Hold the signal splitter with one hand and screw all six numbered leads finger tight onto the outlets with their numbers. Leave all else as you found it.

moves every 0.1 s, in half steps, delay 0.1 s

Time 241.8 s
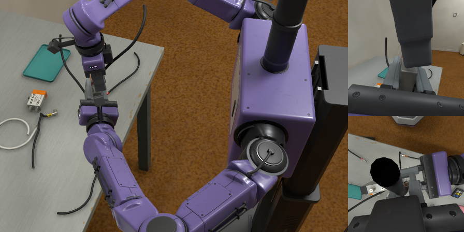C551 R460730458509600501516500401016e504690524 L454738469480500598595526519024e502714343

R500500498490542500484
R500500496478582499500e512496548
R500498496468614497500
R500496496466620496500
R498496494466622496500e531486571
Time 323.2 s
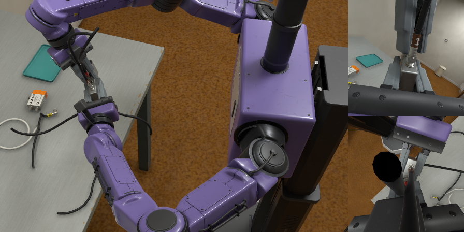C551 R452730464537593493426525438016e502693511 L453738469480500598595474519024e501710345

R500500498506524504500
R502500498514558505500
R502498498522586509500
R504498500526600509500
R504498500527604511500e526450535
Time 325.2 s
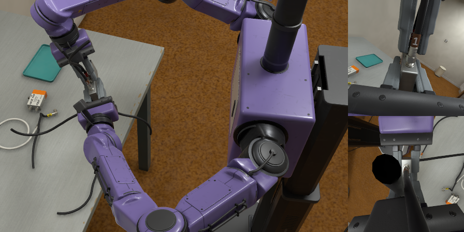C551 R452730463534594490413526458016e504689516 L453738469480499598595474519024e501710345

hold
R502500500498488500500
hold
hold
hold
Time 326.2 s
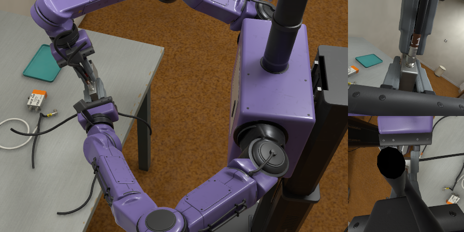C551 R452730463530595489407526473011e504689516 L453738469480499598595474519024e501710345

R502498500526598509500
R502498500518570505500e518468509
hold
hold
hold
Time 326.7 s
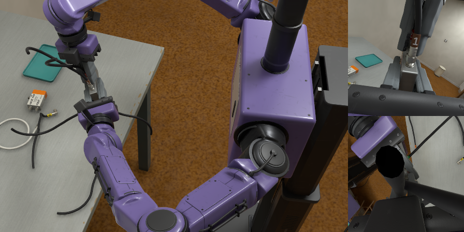C551 R453730463519598489406521528011e509681520 L454738469480499598595474519024e501710345

hold
hold
R502498500500494500510
R502498500492464496505
R502500500484432493500
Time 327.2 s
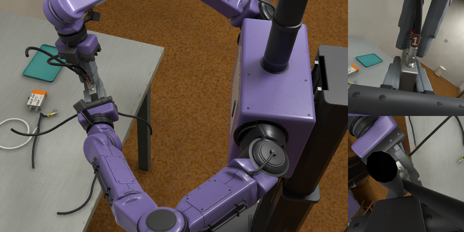C551 R453730463519598489406521526021e509681521 L453738469480500598594473519024e501710345

R500502500478408491500
R500502500475400489500
R500502500473396489500
R502500500476402491500
R502502500484430495500
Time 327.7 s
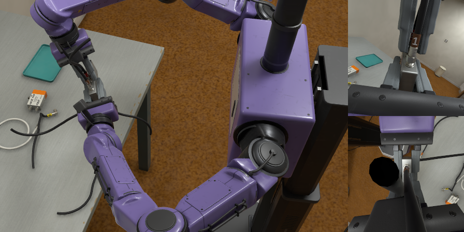C551 R452730464534594490414527457016e504689516 L453738469480499598595474519024e501710345

hold
hold
R500500500500498500500
hold
hold
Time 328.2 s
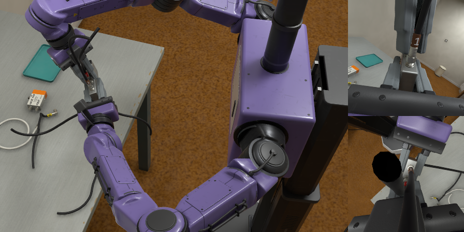C551 R452730464538592493427525437016e503693511 L453738469480500598595474519024e501710345

hold
hold
R502498500510536504484e505492526
R504498500518570507500
R502498500525596511500
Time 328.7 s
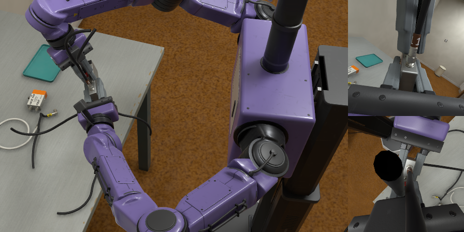C551 R452730463535593491416526452011e503691514 L453738469480499598595474519024e501710345

R504498502527602511500
R504498500527604511500
R504498500526598509500e529454519
R502498500518570505500
hold
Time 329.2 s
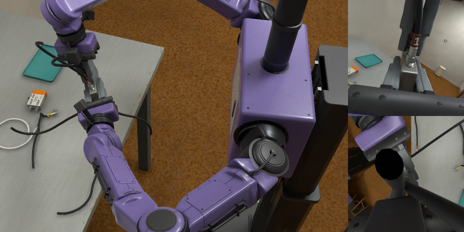C551 R453730463520597489404522520011e508683520 L454738469480499598595474519024e501710345

hold
hold
hold
hold
hold
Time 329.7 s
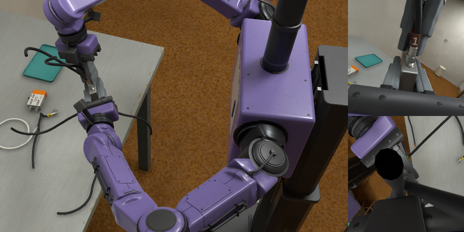C551 R452730463519598489407521529011e509681521 L454738469480500598595474519024e501710345

R502498500492466496510
R502500500484430493505
R500500500476404491500
R500502500475398489500
R500502498473396489500
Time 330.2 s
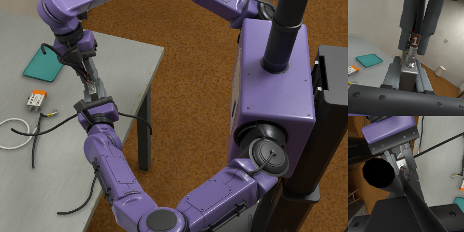C551 R452730464527596488404525488016e506685519 L453738469480500598594473519024e501710345

R502502498476402491500
R502502498484430495500
R502502500492464498500
hold
hold
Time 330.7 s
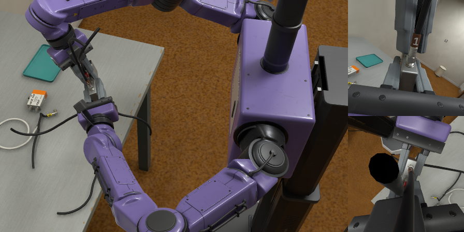C551 R452730463537593493426525438016e503692511 L453738468480500598595474519024e501710345

hold
hold
R500500500510534504484e503490520
R500498500520568507500
R500498502526594509500
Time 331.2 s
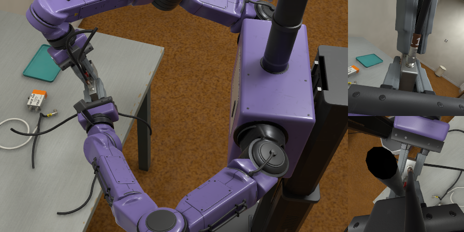C551 R452730463536593492420526446011e503692512 L453738469480500598595474519024e501710345

R502498502526602509500e522458541
R502498502527604511500
R502498500526598509500
R502498500518568507500
R502498500510536504500
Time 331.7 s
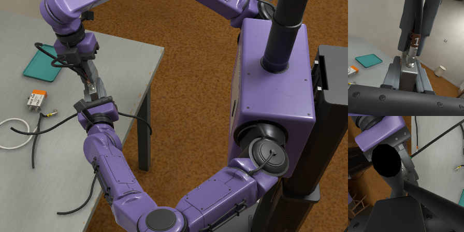C551 R452730463521597489405523520011e507683520 L454738469480499598595474519024e501710345

hold
hold
hold
hold
R502500500500494498510
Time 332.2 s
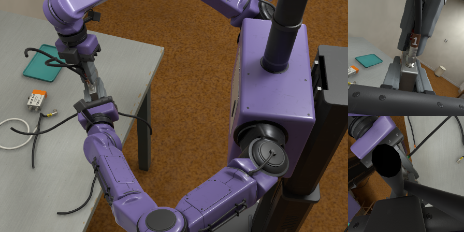C551 R452730463518598489407521529011e509681520 L453738469480499598595474519024e501710345

R502500500492464494505
R502500502484432493500
R500500500478408491500
R500502500473398489500e471554471
R500502500473396489500
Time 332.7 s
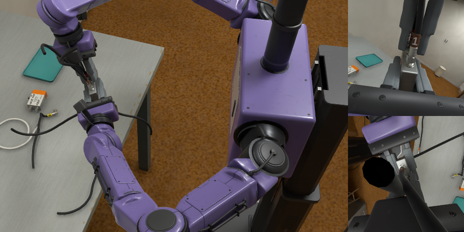C551 R452730464527596489404526488016e506685519 L453738469480500598594473519024e501710345

R500502500476402491500
R500502500484432495500
R502502500492464496500
R502500500
hold
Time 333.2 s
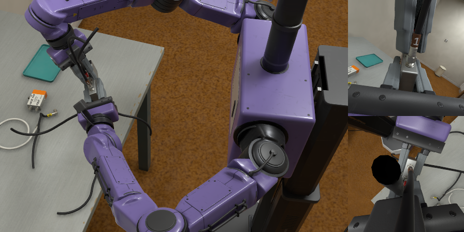C551 R452730463538592493426525437016e502693511 L453738469480500598595474519024e501710345

hold
hold
R502500500510536506484
R502500500518570509500
R502500502525596511500e518460555
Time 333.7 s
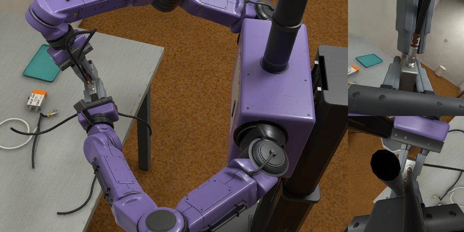C551 R452730463536593492420526446011e503693511 L453738468480499598595474519024e501710345

R504498502527602511500
R502498502527604511500
R502500500526598509500
R502500500518570507500
R502500500510536504500
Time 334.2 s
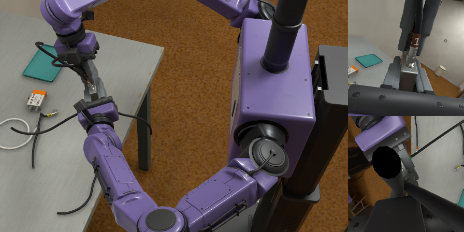C551 R452730463520597489404522519011e508683520 L454738469480499598595474519024e501710345

hold
hold
hold
hold
hold
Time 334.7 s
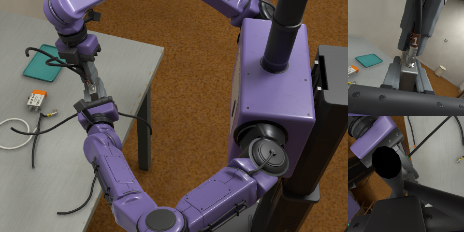C551 R452730463518598489406520529011e509680520 L453738469480500598595474519024e501710345

R502500500492466496510e486524501
R502500500484430493505
R502500502477404489500
R500502500475396489500
R500502500473396489500
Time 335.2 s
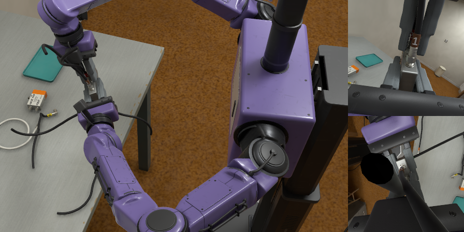C551 R453730464527596489404525489016e506685519 L453738469480500598594473519024e501710345

R502500498476402491500
R502500500482430495500
hold
hold
hold
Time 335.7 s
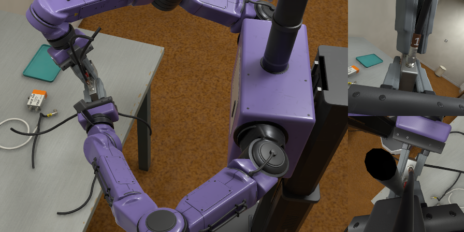C551 R452730463537593493426524438016e503692512 L453738468480500598595474519024e501710345

R500500500
hold
hold
hold
R502500500510532502484e503494516
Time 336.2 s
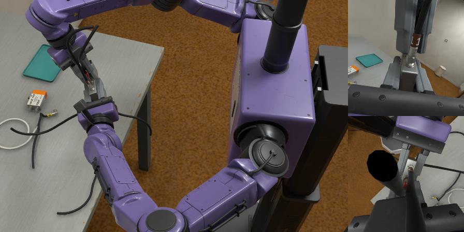C551 R452730463537593493426524438016e503693511 L453738469480500598595474519024e501710345

R502500500518568505500
R502498500526594507500
R502498502526602509500
R502498500529602511500e527454531
R502498500527598511500
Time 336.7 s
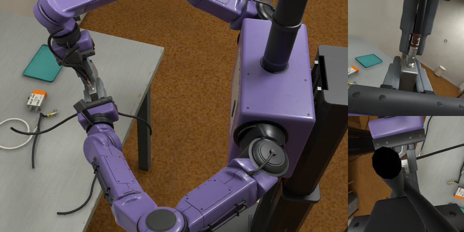C551 R452730463527596489404526489011e505687517 L453738469480499598595474519024e501710345

R502500500518568507500
hold
R502500502504510500500
hold
hold
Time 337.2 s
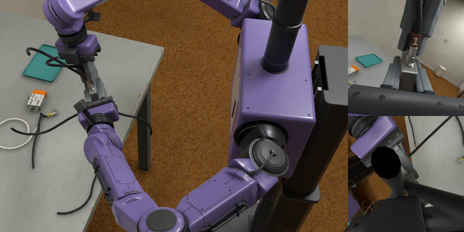C551 R452730463519598490406521528011e509681520 L454738469480500598595473519024e501710345

hold
R502498500492464496510
R502500500484430493505
R502500500475404489500
R500502500473398489500
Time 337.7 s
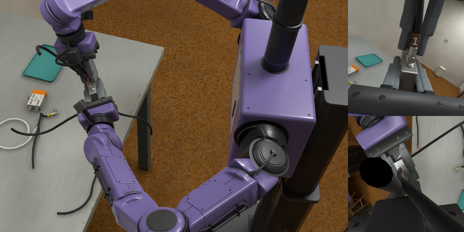C551 R453730463524597489403524503016e507683520 L453738469480500598594473519024e501710345

R500502500473398489500
R500502500476402491500
R502502500484432493500
R502500500492464496500
R502500500
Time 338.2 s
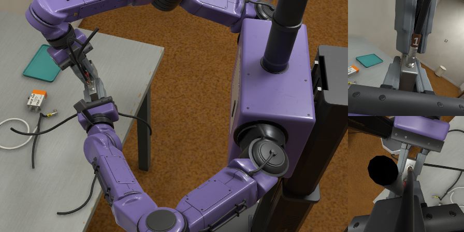C551 R452730463538592493425526439016e503692511 L453738469480500598595474519024e501710345

hold
hold
hold
R500500498510536506484e503492524
R500498498520572509500
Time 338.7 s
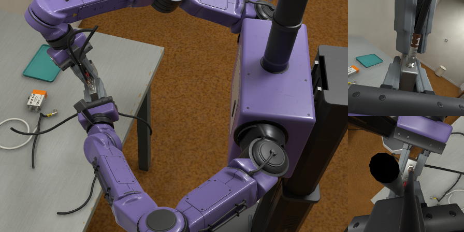C551 R452730463538592493426526437016e502693510 L453738469480500598595474519024e501710345

R502498500527598511500
R502498502527602511500
R504498502527604511500e526452535
R502498500525598511500
R502498500518568507500
